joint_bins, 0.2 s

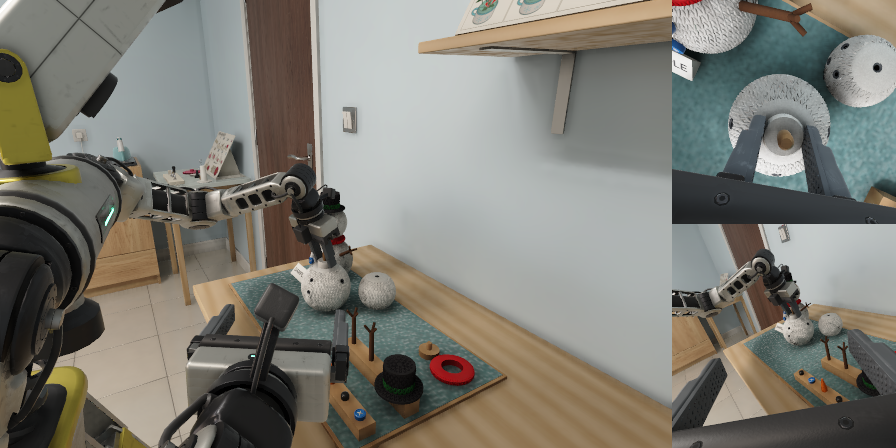R joints -19 24 37 143 -67 75 -41, 285 -179 270, 41 91 -7, 91 -41 -5, 110. L joints 53 47 -47 107 -129 101 64, 492 266 129, 30 12 -95, 36 -93 0, 34. Torso joints 386. Base. Camera 205 -544 498, 35 89 -31, 93 -37 -2

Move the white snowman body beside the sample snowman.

128 128 128 128 128 128 128 255 128 128 128 128 128 128 128 135 128 128 128 128
